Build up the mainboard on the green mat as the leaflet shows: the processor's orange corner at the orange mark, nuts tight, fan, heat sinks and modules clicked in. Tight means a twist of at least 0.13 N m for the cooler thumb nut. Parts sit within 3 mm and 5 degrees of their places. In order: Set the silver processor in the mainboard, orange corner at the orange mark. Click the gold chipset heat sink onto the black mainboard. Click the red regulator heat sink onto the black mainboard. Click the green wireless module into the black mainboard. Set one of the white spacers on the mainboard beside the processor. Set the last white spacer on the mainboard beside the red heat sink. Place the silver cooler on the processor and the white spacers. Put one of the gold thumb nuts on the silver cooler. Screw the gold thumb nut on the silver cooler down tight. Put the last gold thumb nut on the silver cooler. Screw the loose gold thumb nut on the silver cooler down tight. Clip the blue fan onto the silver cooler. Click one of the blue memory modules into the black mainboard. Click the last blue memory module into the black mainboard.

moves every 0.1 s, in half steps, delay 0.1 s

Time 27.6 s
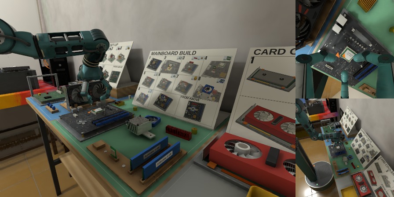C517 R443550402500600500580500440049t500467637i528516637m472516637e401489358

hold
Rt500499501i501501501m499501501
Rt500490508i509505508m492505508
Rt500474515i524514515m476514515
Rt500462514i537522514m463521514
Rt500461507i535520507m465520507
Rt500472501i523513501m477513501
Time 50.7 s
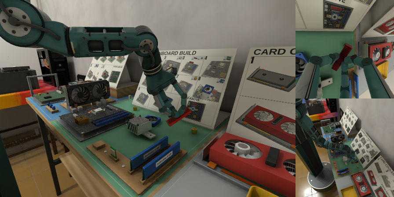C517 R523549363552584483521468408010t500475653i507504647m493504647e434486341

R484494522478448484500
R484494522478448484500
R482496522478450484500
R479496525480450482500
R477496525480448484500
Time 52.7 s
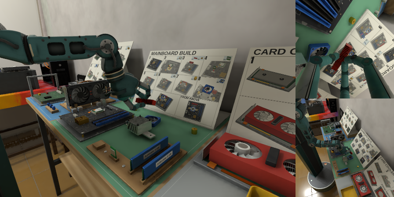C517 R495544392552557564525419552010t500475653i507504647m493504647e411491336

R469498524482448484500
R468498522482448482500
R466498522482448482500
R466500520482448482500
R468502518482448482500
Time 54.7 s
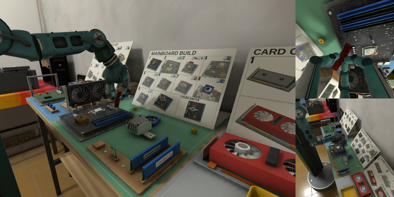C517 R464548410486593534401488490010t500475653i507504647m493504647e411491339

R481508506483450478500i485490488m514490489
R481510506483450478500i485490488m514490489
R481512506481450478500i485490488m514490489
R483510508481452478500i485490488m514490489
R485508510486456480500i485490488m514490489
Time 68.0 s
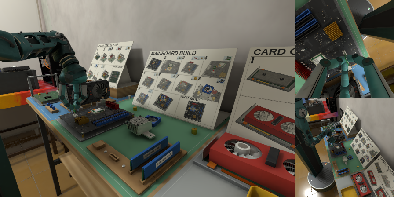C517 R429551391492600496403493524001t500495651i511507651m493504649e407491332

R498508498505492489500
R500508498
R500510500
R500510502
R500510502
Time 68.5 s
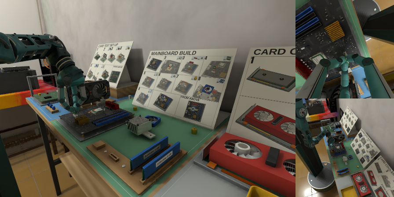C517 R428553390498600499402498519001t500495651i511507651m493504649e407491329

R500508500
hold
hold
R500506500t500521485i474484480m522487482
R500510500t500520487i475485482m521488484
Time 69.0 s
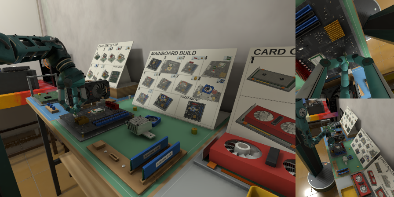C517 R428554391498600499402498519000t500495651i511507651m493504649e407491329

R500514498t500522485i473484479m523487481
R500520498t500524483i470482476m526485478
R500524498t500527480i467481472m529484474
R500526500498500500500t500528478i466480469m530483472
R500526500i466480470
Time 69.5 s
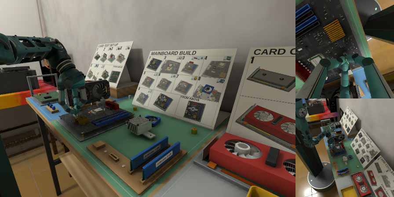C517 R428555391498600499402498519000t500496650i511506650m494504648e407491330

hold
R500514498
R500504498
R500498500
R500496500
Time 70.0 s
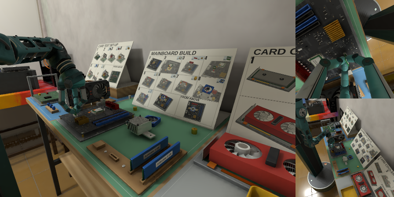C517 R428555391498600498402498519000t500496650i511506650m494504648e407491330

R500496500
Rt500523484i471483477m525486479
R500496500i472484478m524486480
Rt500525482i468482474m527485477
R500500500t500528478i466480469m530483472
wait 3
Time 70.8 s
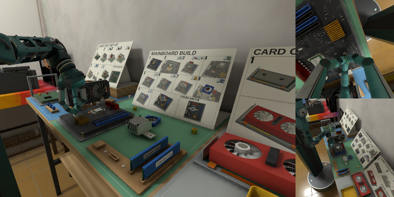C517 R428555391498600498402499519000t500496651i511506650m494504648e407491330

Rt500524482i470482475m526485477
Rt500511494i486492492m512493492
Rt500499500i500500501m499500500
Rt500498500i501500500m498501500
Rt500497500i501500500m497501500
Rt500497499i501501499m498501500
Rt500495499i503502499m496502500
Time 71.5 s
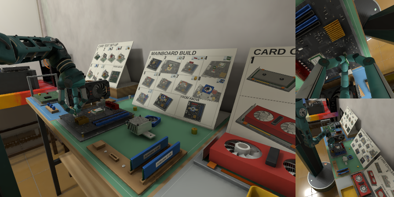C517 R428554391498600498402498519005t500493651i513508651m491505649e407491330

Rt500488500i506504500m491505502
Rt500490501i507504501m491505502
Rt500493502i504502502m494503503
Rt500498501i500500501m499501502
Rt500500501i497498501
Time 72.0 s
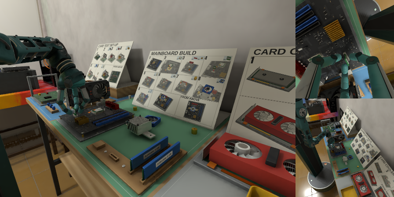C517 R428555391498600498402498519024t500481652i520511651m483510651e407491330

hold
hold
R500498500
R500480500
R500458500
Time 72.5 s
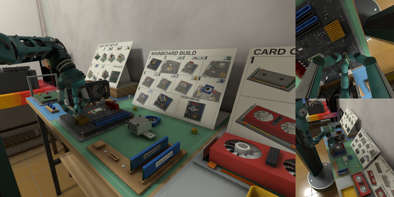C517 R428554391498600498402498519022t500481653i517510652m483510652e407491330

R501456512510512501500
R501472526520528502500
R502482536527542505500
R503480540531548507500
R507478540531550507500
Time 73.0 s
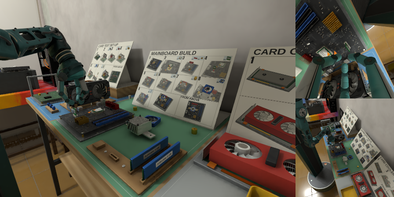C517 R429546396497599511407494536022t500481653i517510652m483510652e407491330

R508478535529552505500
R512480533529552505500
R513482529529552505500
R515482524527554507500
R517482522525554507500
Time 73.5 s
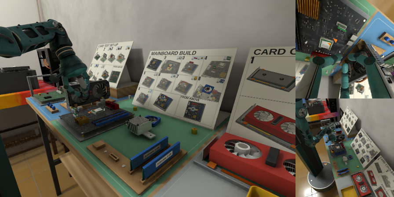C517 R432540406506592539437473572022t500481653i517510652m483510652e407491331

R521482522525554505500
R521482522523554505500
R520484520523554507500
R522484520523554507500
R524482519523554507500
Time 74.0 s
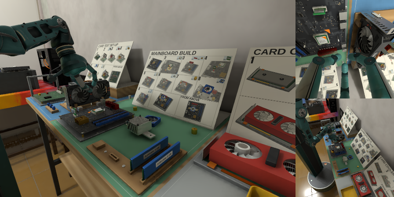C517 R437536412522583551475455585022t500481653i517510652m483510652e407491334

R524480519523554507500
R522482520523554507500
R522482520523554507500
R522482518523554509500
R524484517521556510500
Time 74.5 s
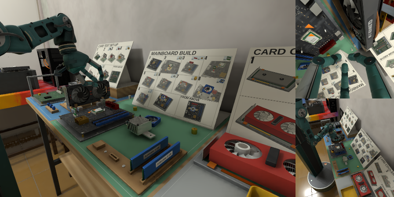C517 R444530417545574551523436573022t500481653i517510652m483510652e408491338

R524484519521556510500
R522482520523554511500
R520482520523552511500
R520482520521554512500
R518482520522554514500
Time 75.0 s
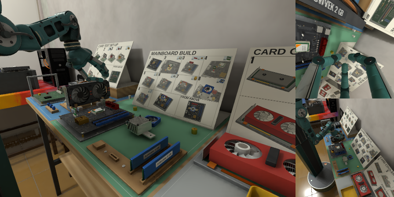C517 R450526422560570539559428538022t500481653i517510652m483510652e410490344

R518482520524554515500
R518482520524552515500
R518482520522552516500
R516482520522552516500
R516482520522552518500
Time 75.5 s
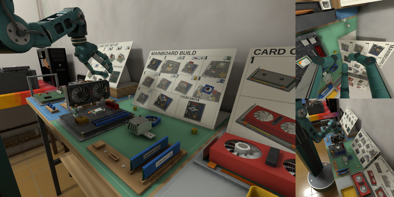C517 R455521426565572524575434495022t500481653i517510652m483510652e412489352

R517484522522552520500
R517482522522552520500
R515482522523552522500
R512484521523550522500
R513484523521550524500
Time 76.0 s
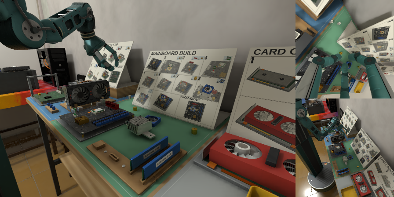C517 R459517432558581507569456443022t500481653i517510652m483510652e416487360

R515484522521550524500
R513482525523548524500
R513484525523548526500
R513484527521548528500
R513484527521548528500
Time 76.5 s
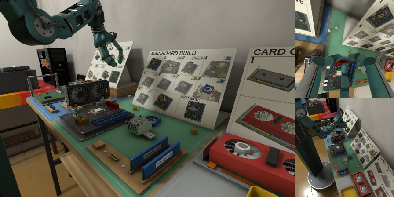C517 R462513439540592501542483411022t500481653i517510652m483510652e421484366

R513482529521546528500
R513482529522544530500
R511484523519536524500
R508488517514528518500
R503492510509516511500
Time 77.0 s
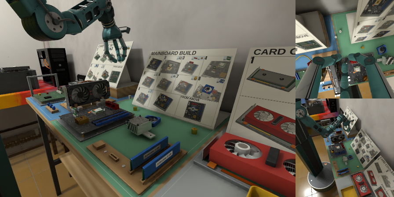C517 R465509446518598507507506400022t500481653i517510652m483510652e427480371

hold
R500500500
hold
hold
R500506500e500506502
R500518500e500518502
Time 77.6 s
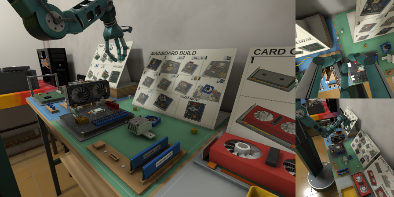C517 R465508447515598509502509400022t500481653i517510652m483510652e428480371

R500532500e500532502
R500544500e500542500
R500554500e500546498
R500554498e500546498
R500546498e500544500
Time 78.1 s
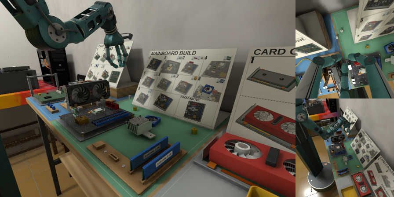C517 R465518447515598509502509400022t500481653i517510652m483510652e427488371

R500542500e500542500
R500542500e500540502
R500540500e500540502
R500540500e500540502
R500538500e500540502
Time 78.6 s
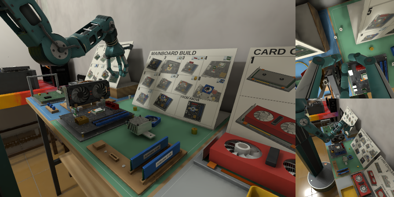C517 R465528447515598509502509400022t500481653i517510652m483510652e427500371

R500538500e500540502
R500536500e502540502
R500528500e503538506
hold
hold
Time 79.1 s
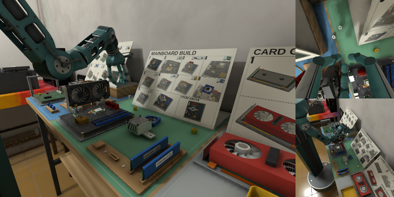C517 R465539447515598509502509400022t500481653i517510652m483510652e427510371

hold
hold
R500502498
R502502500
R511510509
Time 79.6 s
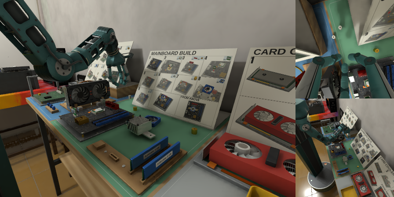C517 R465539447515598509502509400022t500481653i517510652m483510652e428511371

R523520522
R539530538
R550540549
R554544552500500500500
R554542550
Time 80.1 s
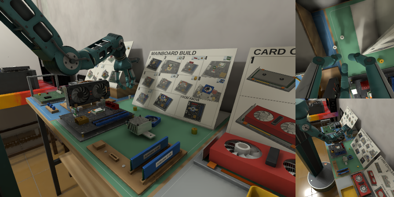C517 R472545454515599508502508400022t500481653i517510652m483510652e432507376

R547534537
R535524524
R519512512
hold
hold
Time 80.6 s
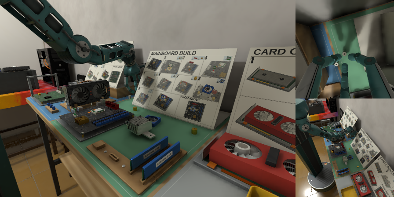C517 R483553462515599508502508400022t500481653i517510652m483510652e439498384

hold
R504520502t500498500i501501500m499501500
R509536505
R511542505
R509534505
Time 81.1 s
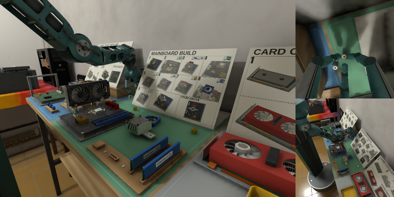C517 R484558463515599508502508400024t500479653i517510652m482510652e440498385

R504522502
hold
hold
hold
Rt500503500i498499500m502499500
Rt500505500i496497500m504498500
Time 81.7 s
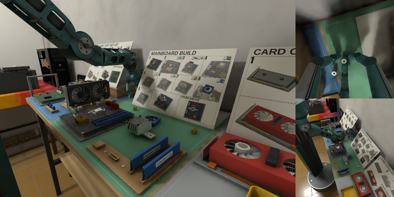C517 R485562463515598509502509400025t500479653i518510652m482510652e441496386

Rt500505500
Rt500505500i495497500m504498500
Rt500505500i495497500m504498500
Rt500505500i495497500m504498500
Rt500505500i495497500m504497500
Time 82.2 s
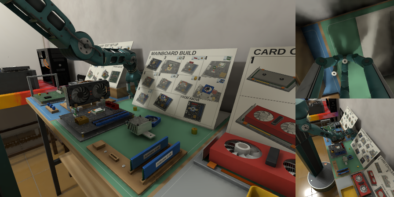C517 R485562463515598509502509400013t500486653i512507653m487508653e441496386

Rt500503498i496498497m504498498
Rt500506496i492495494m508496495
Ri491495494m509495495
hold
Rm508496496
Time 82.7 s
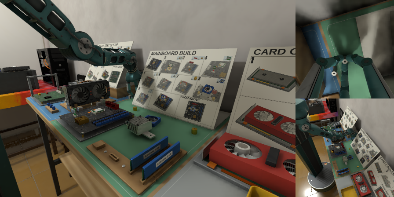C517 R485562463515598509502509400009t500488652i511506652m488507652e441496386

hold
hold
R496476498
R489454495
R472442485
